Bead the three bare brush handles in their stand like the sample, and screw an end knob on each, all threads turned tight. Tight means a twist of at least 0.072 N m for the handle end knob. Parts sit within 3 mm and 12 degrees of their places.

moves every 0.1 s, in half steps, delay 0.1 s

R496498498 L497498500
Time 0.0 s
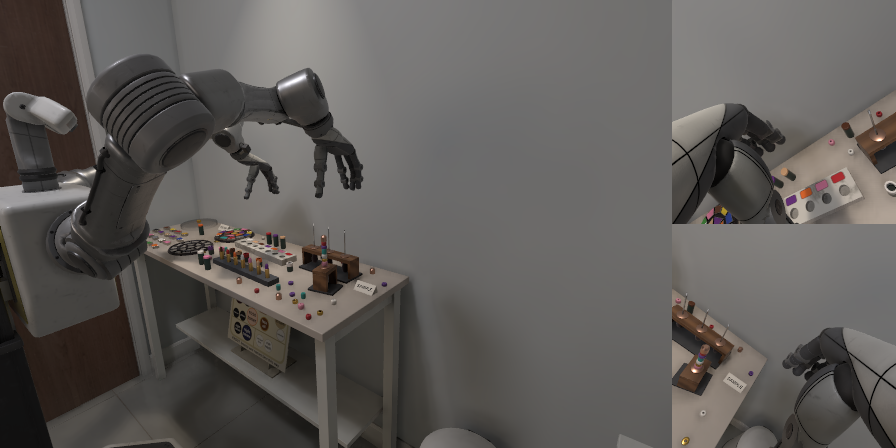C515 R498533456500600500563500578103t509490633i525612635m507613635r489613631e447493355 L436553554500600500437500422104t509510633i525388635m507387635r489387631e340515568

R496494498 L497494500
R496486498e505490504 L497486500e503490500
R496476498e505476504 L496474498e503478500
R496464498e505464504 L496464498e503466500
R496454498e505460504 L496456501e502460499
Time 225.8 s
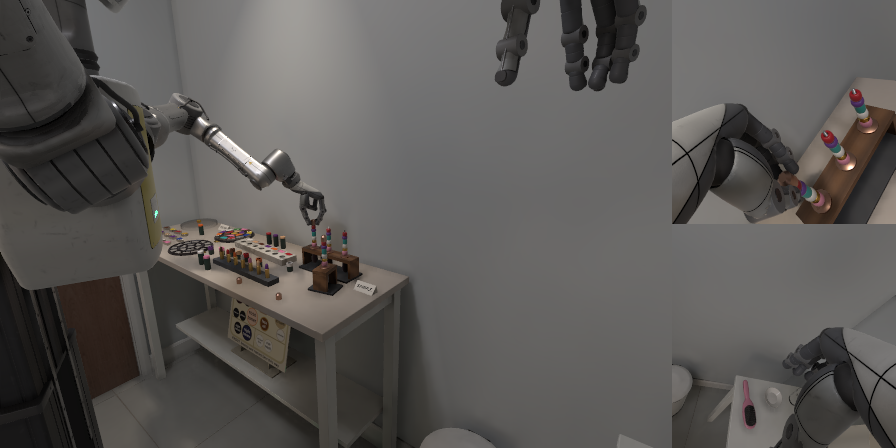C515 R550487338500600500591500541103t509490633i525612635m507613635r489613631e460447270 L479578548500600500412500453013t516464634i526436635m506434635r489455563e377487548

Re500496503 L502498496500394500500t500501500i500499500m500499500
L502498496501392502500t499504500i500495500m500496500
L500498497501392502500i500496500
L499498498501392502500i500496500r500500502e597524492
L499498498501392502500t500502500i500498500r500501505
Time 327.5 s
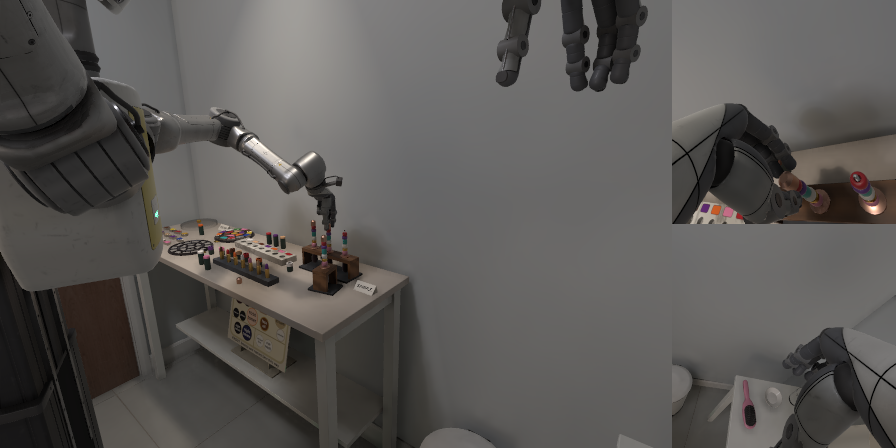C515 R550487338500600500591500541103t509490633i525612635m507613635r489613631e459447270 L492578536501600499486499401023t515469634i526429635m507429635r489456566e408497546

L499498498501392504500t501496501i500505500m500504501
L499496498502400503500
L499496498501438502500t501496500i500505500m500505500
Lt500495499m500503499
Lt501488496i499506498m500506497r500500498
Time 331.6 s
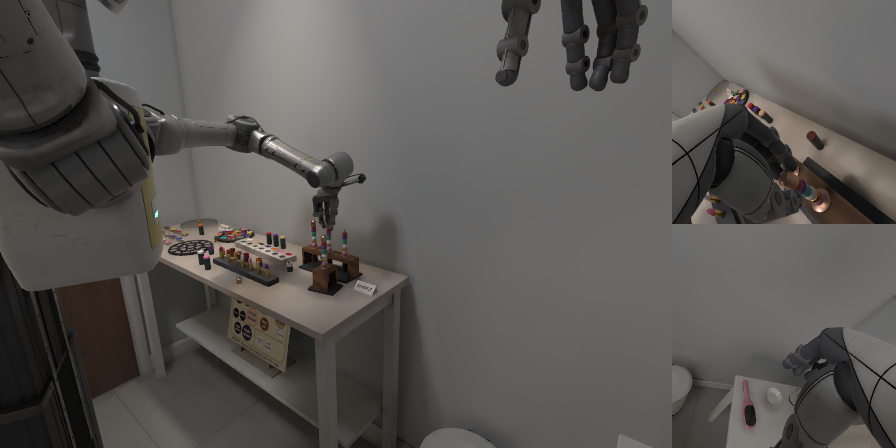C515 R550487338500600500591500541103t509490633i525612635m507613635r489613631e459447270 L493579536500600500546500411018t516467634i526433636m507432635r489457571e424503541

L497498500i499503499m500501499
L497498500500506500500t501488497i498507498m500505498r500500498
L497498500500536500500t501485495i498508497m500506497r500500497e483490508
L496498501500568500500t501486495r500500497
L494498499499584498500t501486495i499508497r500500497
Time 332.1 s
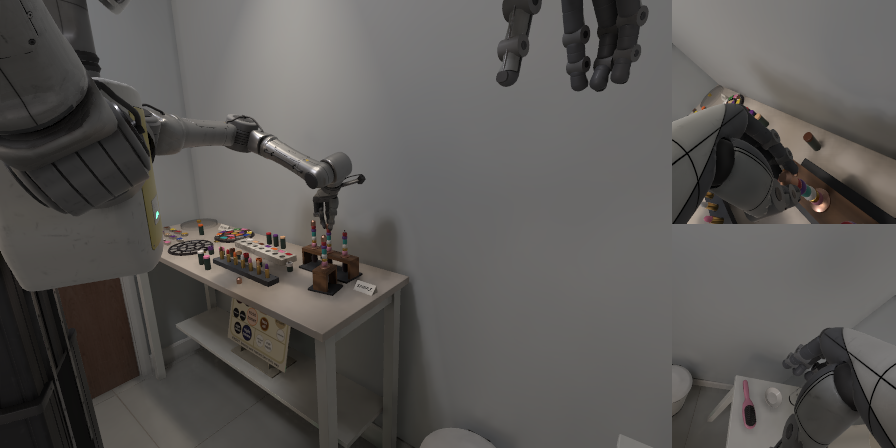C515 R550487338500600500591500541103t509490633i525612635m507613635r489613631e459447270 L493579536500600500535500406009t517462634i525437635m507436634r489457570e422502542

L494498499499586498500t501486495i499510497m499506498r500500497e433478524
L493498500499586498500t501484494i498511496m499507497r500500497
L494498499499588498500t501482493m500508497r500499497
L496498501499588498500t501482493r500499497
L496498501499588498500t501483493m500507497r500499497e427478510
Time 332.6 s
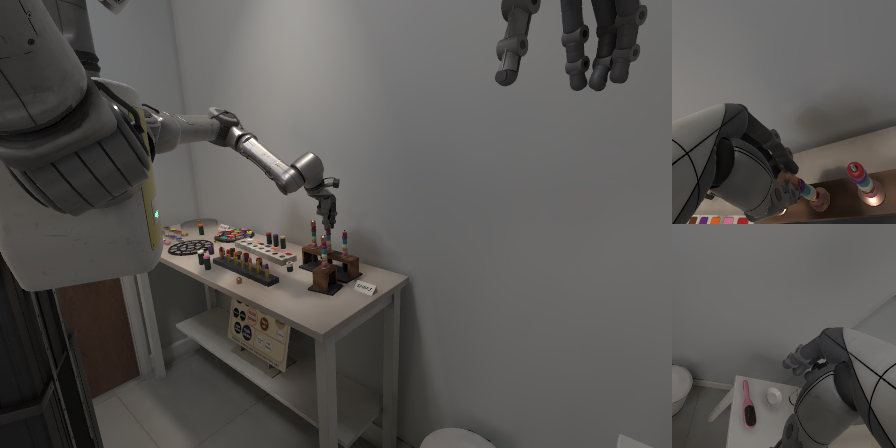C515 R550487338500600500591500541103t509490633i525612635m507613635r489613631e459447270 L492579536499600500460500409008t517461633i525437635m506437634r489456565e405497547

L494496502499588498500t500484494r500499497
L496496501499582498500t500484494m500506497
L496496501499552498500t500484494m500507497r500499498
L497496500498520497500t500484494r500498499
Lt500484494m500506497
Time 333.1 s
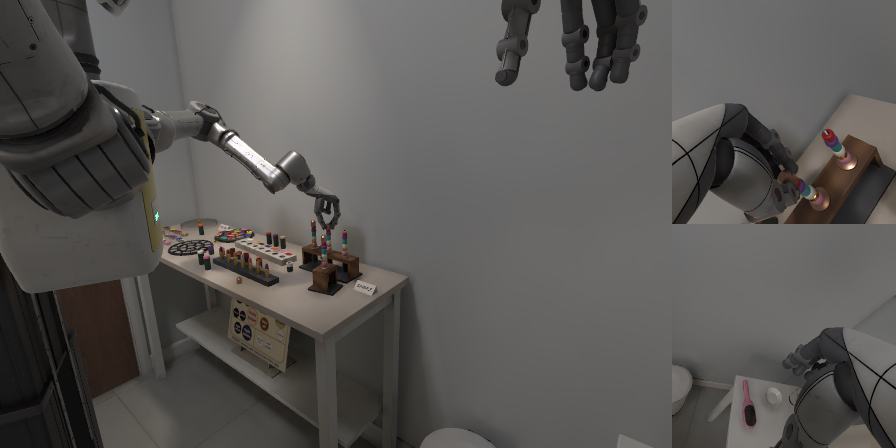C515 R550486338500600500591500541103t509490633i525612635m507613635r489613631e459448270 L492579536499600500410500456008t517461633i525436636m506437634r489455561e390492549

Lt500484494
Lt500488496i499509497m500505498
Lt500496499i500503499m500502499
L497498500500500500500t500501500i500499500m500499500
L497498500500498500500
L497498500500490500500i499499500m500499500
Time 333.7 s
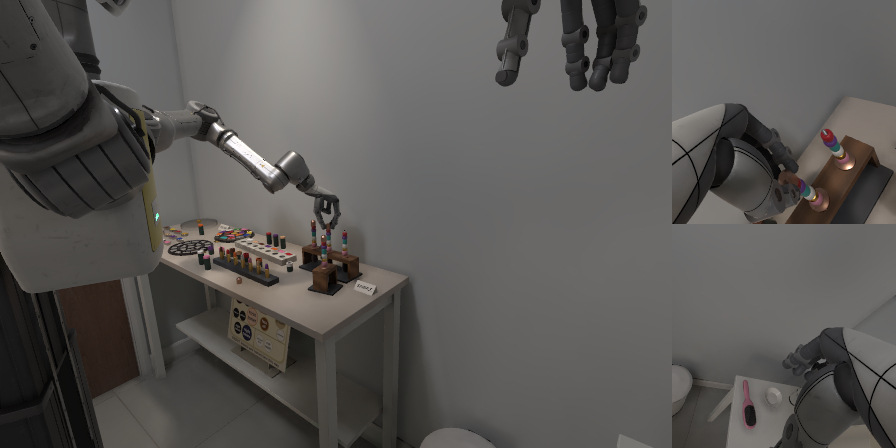C515 R550487338500600500591500541103t509490633i525612635m507613635r489613631e459448271 L492579536500600499410500457010t517462634i526435636m506436634r489453560e389492549

L499498498501454502500t500501500m500499500e534506499
L500498497501416502500t500502500i500498500m500497500
L502498496500398500500t499504500i500496500m500495500
L502500496500392500500m500497500e593526487
L503498498501390502500t500502500r500501501
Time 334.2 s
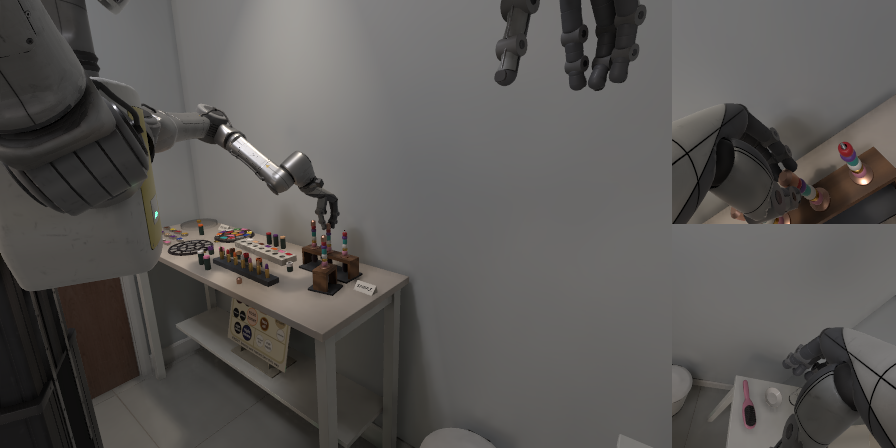C515 R550487338500600500591500541103t509490633i525612635m507613635r489613631e459447270 L492579536501600499443499418017t516465634i525432636m506433634r489453560e399496548

L502496499502392503500t500500501i500504499m501500501r500504511
L500498500502392503500t500497501i500507500m501503501e595524470
L500498500502398503500i500506500
L500496497502436503500t501495500i500504500m500505500
Lt500496499i500503499m500501500
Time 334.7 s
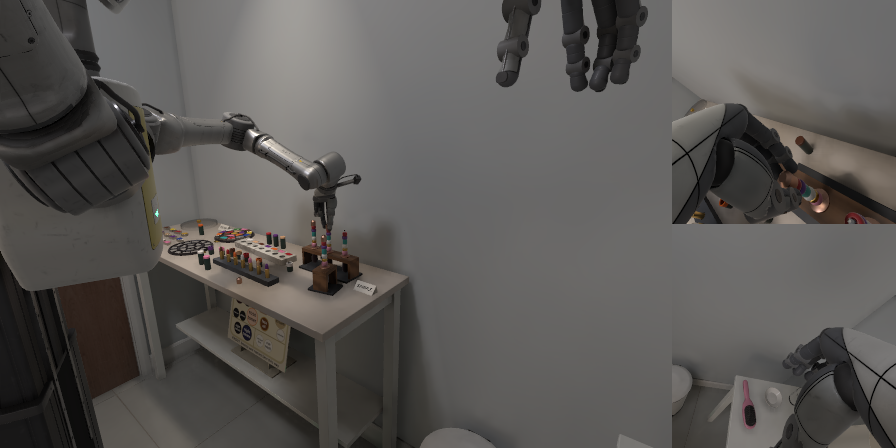C515 R550487338500600500591500541103t509490633i525612635m507613635r489613631e459447270 L493579536501600499536499407015t516465635i525435636m507433635r489457571e422502542

L496498501t501487496i499507498m500505498r500499498
L496498501500506500500t502480493i498510496m499508496r500500497
L496498501500534500500t501483494i498509497r500500497
L497498500500564500500t501485495m499509496r500500497
L494498499500580500500t500488496i499507498m500507497r500500497e446480521
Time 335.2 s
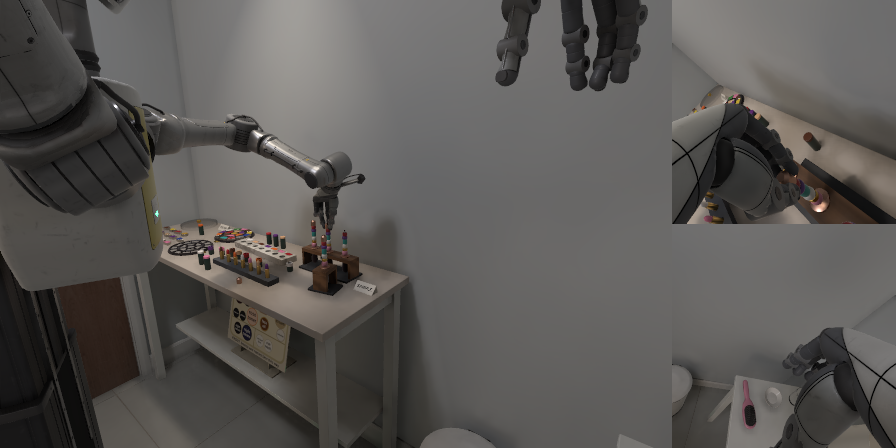C515 R550487338500600500591500541103t509490633i525612635m507613635r489613631e459447270 L493579536500600500536500407008t517461634i525438635m506435635r489457568e422502542

L494498499499582498500t501486495i499508497m500508496r500500497
L494498499499582498500t501485495i499509497r500499497
L496498501499584498500t500485495r500499497
L496496501499584498500t500486495m501505498r500499497e430478513
L496496501499578498500t500486495i497511496r500499497
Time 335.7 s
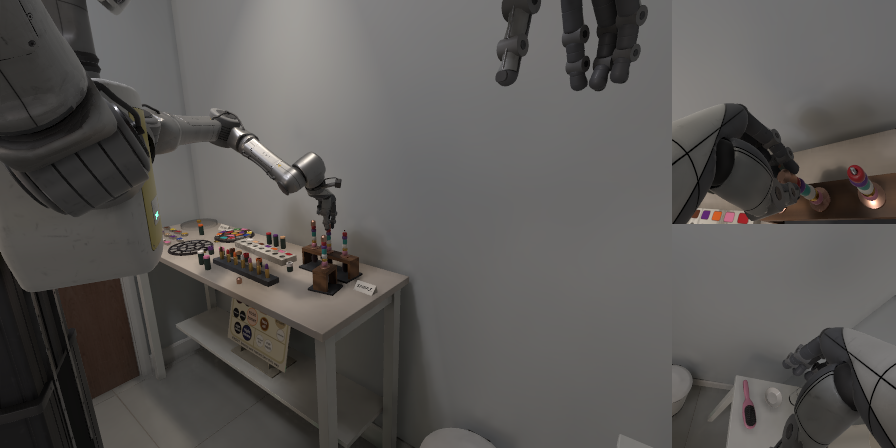C515 R550486338500600500591500541103t509490633i525612635m507613635r489613631e459447270 L492579536499600500464500407007t517460634i527437636m506438634r489456564e406498547

L496496501500550497500t500487496i497511496m501503499
L497496500500520497500t500489496i497510496m500501500r500499499
Lt499492497i498509497m500498501r500498499
Lt499491497i498510497
Lt499491497i497512496m501499500
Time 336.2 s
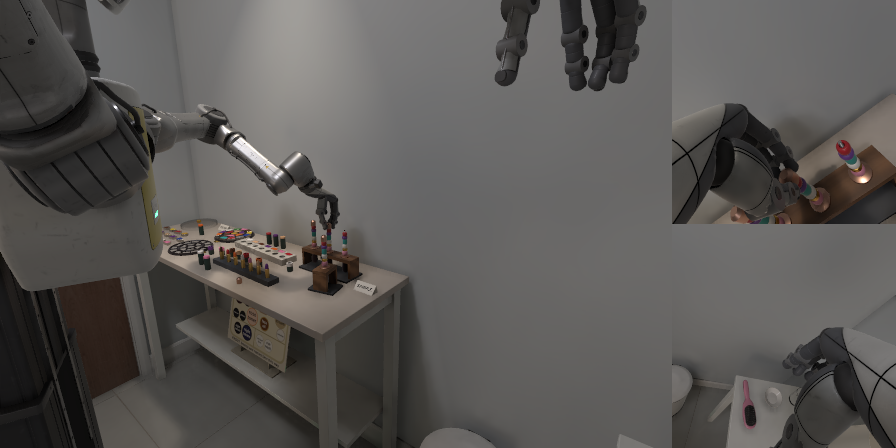C515 R550487338500600500591500541103t509490633i525612635m507613635r489613631e459447270 L492579536500600500432500426008t517460634i526434636m506439634r489454560e397495548

Lt499489497i497513496m501502500
Lt499491497i498511496
Lt500494498i499506498m500501499
L497498500t500498500i500501500m500499500
L497498500498498501500t500499500i500498501
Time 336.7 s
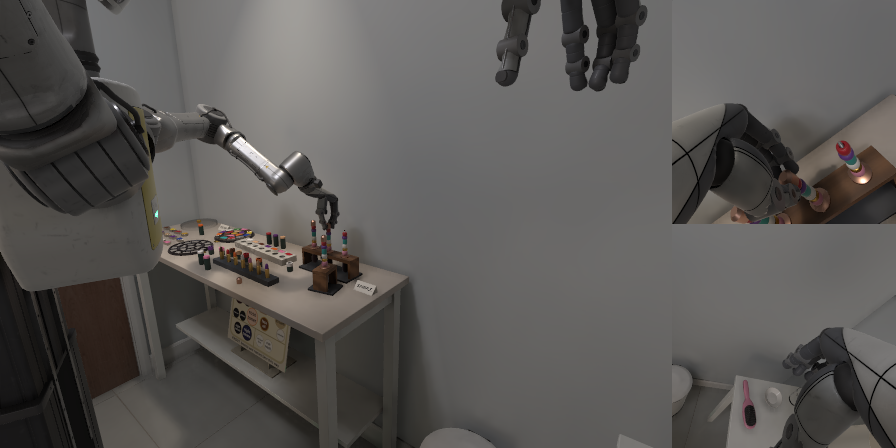C515 R550487338500600500591500541103t509490633i525612635m507613635r489613631e459447270 L492578536500600500432500426009t516462634i526436636m507438635r489453560e397495548

Lt500500499i500498500m500499500
L499498498500482500500t500500499m500499499
L500498500500442500500t500501499i500499499m500498499
L502498499500406500500t499504500i500496500m499495500e586518484
L503498498501392502500t499506500i499494500m500493501r500502504
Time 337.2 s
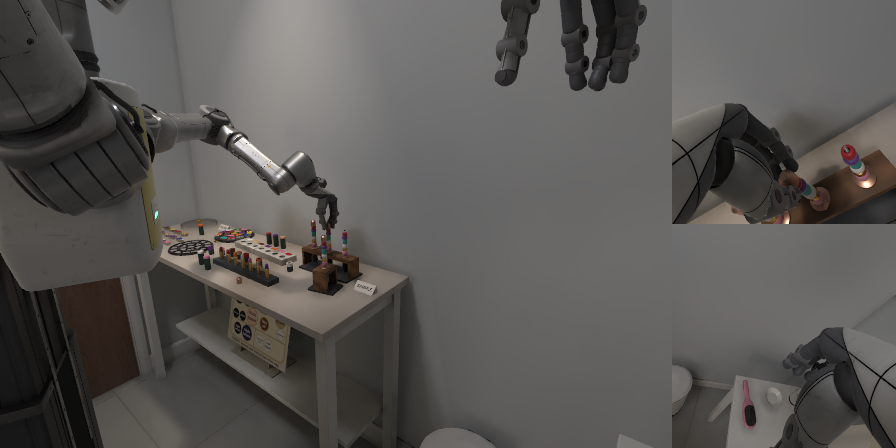C515 R550486338500600500591500541103t509490633i525612635m507613635r489613631e459447270 L492578536500600499448499415013t516464634i526433636m507435634r489453560e401496548

L503498498501390502500t500499501i499505500m500501502r500504511
L502498499501390502500i499507500m500503501r500503511e593526470
L499496498502408503500m500505500
L499496498502450503500t500497499i500503499r500500502
Lt501484495i499509497m500507497r500500498
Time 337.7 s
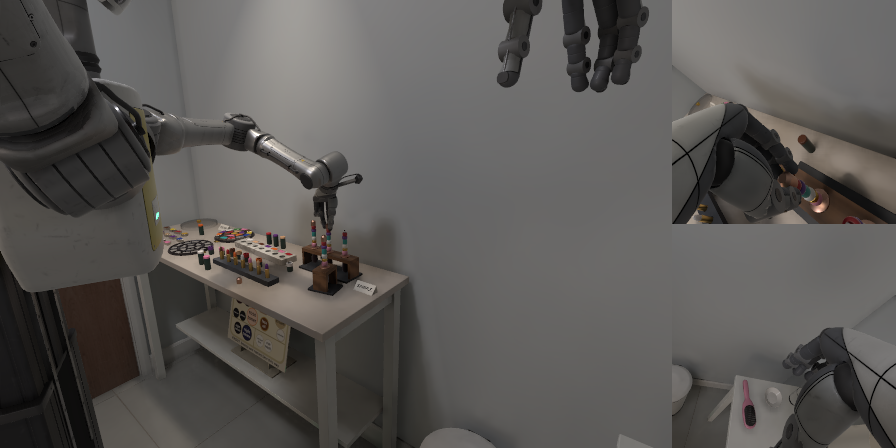C515 R550487338500600500591500541103t509490633i525612635m507613635r489613631e459448270 L493578536501600499539499408014t516464635i525436636m507434636r489457571e422502542

Lt503476491i498512495m499511495r500500497
L497498500500512500500t502479492r500500497
L497498500500544500500t501481493m500511495r500500497
L496498498500570500500t501482493i498508497m500512495r500500497
L494498499499580498500t501481493i498508497r500500497e443478521
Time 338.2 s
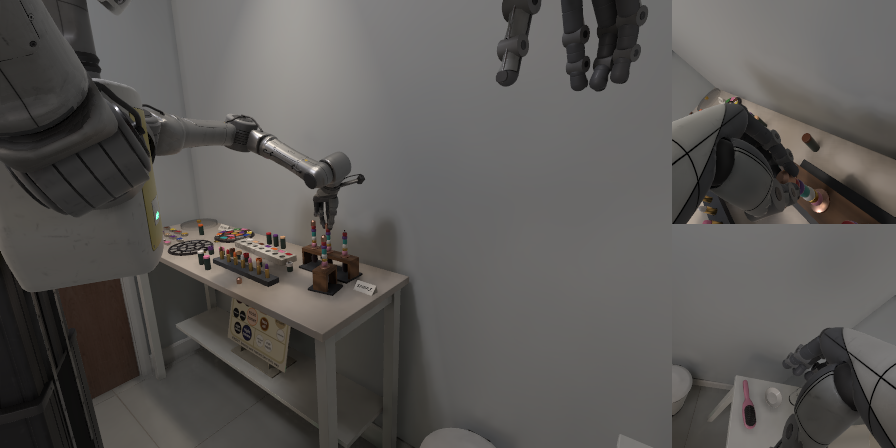C515 R550487338500600500591500541103t509490633i525612635m507613635r489613631e459448270 L493579536500600500532500405007t517460633i525440634m506435635r489457568e422502542

L493498500499582498500t501482493m500511495r500499497
L493498500499584498500t501483494m500509496r500499497
L496498501499584498500t500485495r500499497
L496496501499584498500t500486495m500506497r500499497
L494496499500572497500t500486495m501504498e439480509
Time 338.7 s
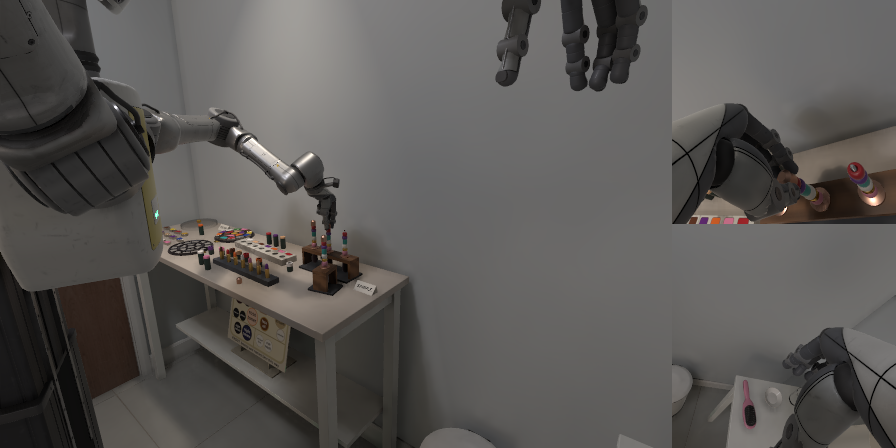C515 R550487338500600500591500541103t509490633i525612635m507613635r489613631e459447270 L492579536499600500460499408007t517461634i525436635m506438634r489455563e405497547

L494496499500542497500t500487495i499509497r500499498
Lt500488496m500503499r500499499
Lt500488496
Lt499488496i498510497r500499500
Lt500493498i498506498m500502499
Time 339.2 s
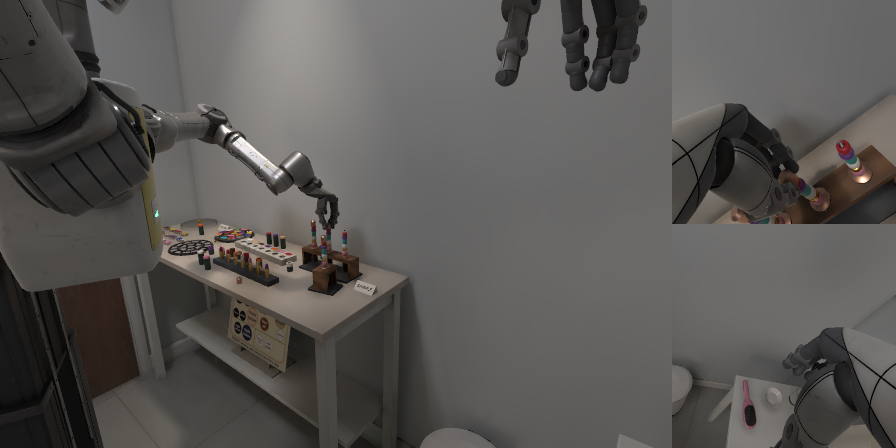C515 R550487338500600500591500541103t509490633i525612635m507613635r489613631e459447270 L492579536500600500432500426008t517461634i526436636m506438634r489454560e397495548

L497498500500500500500t500499500i500501500m501500500r500501500
L497498500500498500500t500501500i500499500r500501500
Lm500499500
L500498500500482500500t500500499i500500499m500498500
L502498499498442501500t500501500i500499500
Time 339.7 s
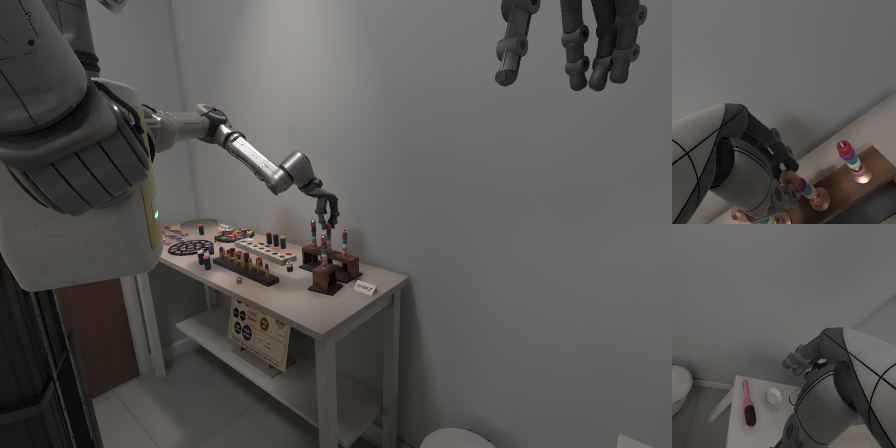C515 R550486338500600500591500541103t509490633i525612635m507613635r489613631e459447270 L492578536500600500433500426011t516463634i527434636m507437635r489454560e397495548

L503498498500406500500t499504500i500496500m500495500e584522488
L503498498501392502500t499506500i499494500m500493500r500501504
L503498498501390502500t500499501i499504500m500502501r500502511e598524473
L502500499501390502500t500496499i499505499m500502500
L500496500502408503500t502481495i498512497m500509497r500500504
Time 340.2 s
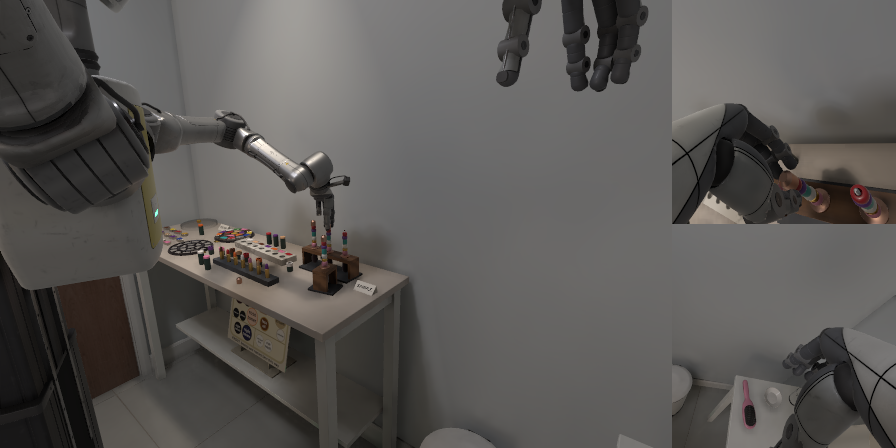C515 R550487338500600500591500541103t509490633i525612635m507613635r489613631e459447270 L493579536501600499504499400021t516467634i526430636m506431635r489456565e415500545

L499496498501450504500t500499500i500502500m500501500r500500502
Lt500497499i500502499m500502499
L497496500500498500500t501484495i498509497m500508497r500500499
L497498500502512499500t503470487i497515494m499514493r500500497
L497498500500544500500t503470486i497515494m499514493e477488510
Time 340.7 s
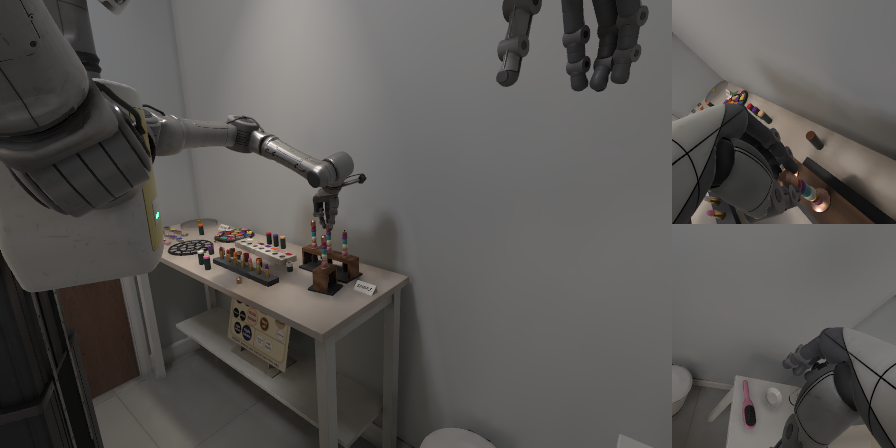C515 R550487338500600500591500541103t509490633i525612635m507613635r489613631e459448270 L493578536500600499545500411010t517462633i526436635m507436634r489456571e424503541

L496498498500570500500t503472487i497516494m499514494r500500497
L494498499499580498500t502474488m500513494r500500497
L493498500499582498500t502476490i498516494m500512495r500500497e436482519
L493498500499584498500t501478491i498515495m501510496r500499497
L496498501499584498500t501481492i498513495m501509496r500499497
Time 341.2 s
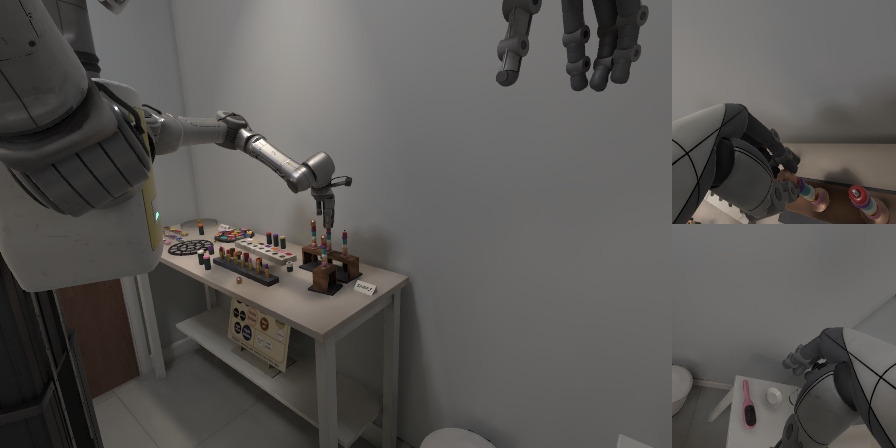C515 R550486338500600500591500541103t509490633i525612635m507613635r489613631e459447270 L493578536500600500489500401006t517459633i525436635m505438634r489456566e412499545

L496498501499584498500t500484494i497510497m501508497r500499497e425482514
L496498501499572498500t500486495i498509497m500506497r500499497
L496498501499542498500t500487495m500504498
Lt499488496i498510497m500501500r500499499
Lt499490497i498511496m501499500r500499499
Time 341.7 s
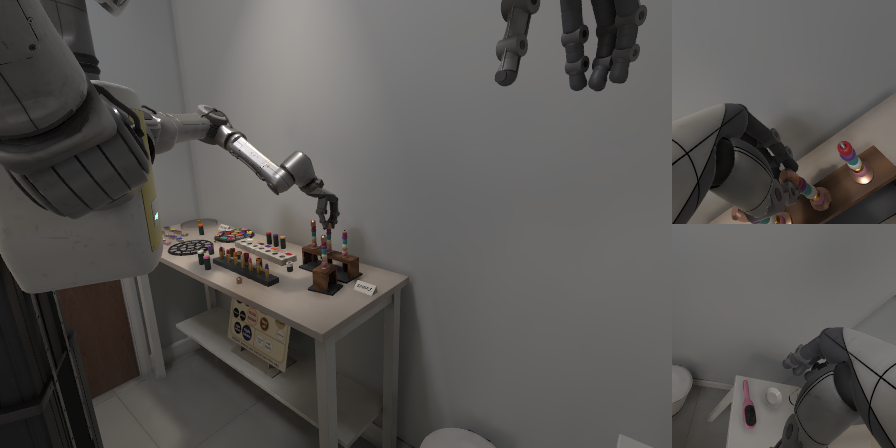C515 R550486338500600500591500541103t509490633i525612635m507613635r489613631e460448270 L492578536499600500433500426007t517460633i526434636m506440633r489455561e397495548

Lt499488496i498513496m500501500
Lt500492498i499508498m500501500
Lt500498499i499501500r500501500
L497498500500498500500t500500499i499499500m500499500r500501501
Li499499500
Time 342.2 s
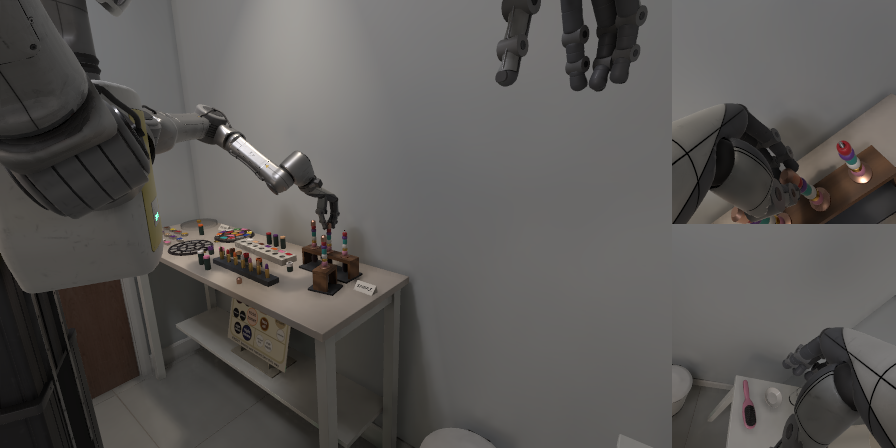C515 R550487338500600500591500541103t509490633i525612635m507613635r489613631e459448270 L492578536500600500432500426009t517462634i526433636m506440634r489454560e396495548

L499500498500498500500t500501500i500499500m500498500
L499498498500498500500m500498500
L499498498500484500500t499504500i500496499m500495500
L499498498500452500500t499507500i500495499m500491500r500501504e542510496
L500498500500426500500t500499501i499507499m501501501r500502510
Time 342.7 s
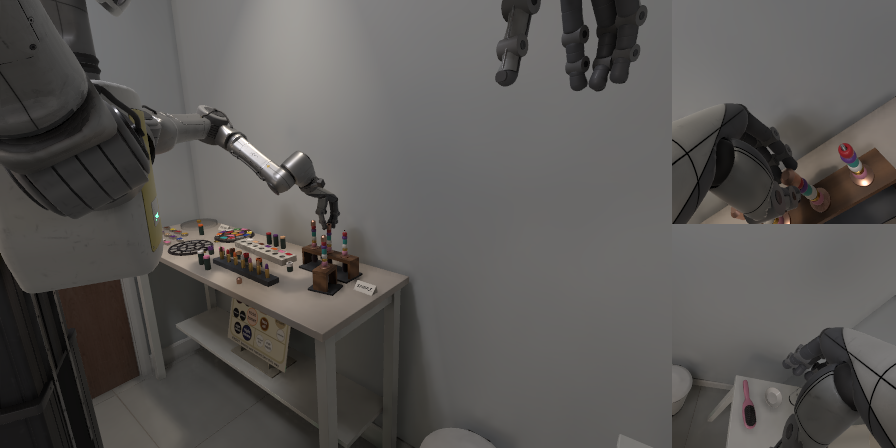C515 R550486338500600500591500541103t509490633i525612635m507613635r489613631e459448270 L492578536500600499440499420016t516465633i526430636m506436634r489455561e398496548

L502498499500416500500t500498501i500506500m501502501e581516481
L503498498501428502500m501503501
L500498497501460502500t501495500i500504500m500503500r500500502
Lt501490497i499506498m499504498r500500499
Lt502477491i498512495m499510495r500500497
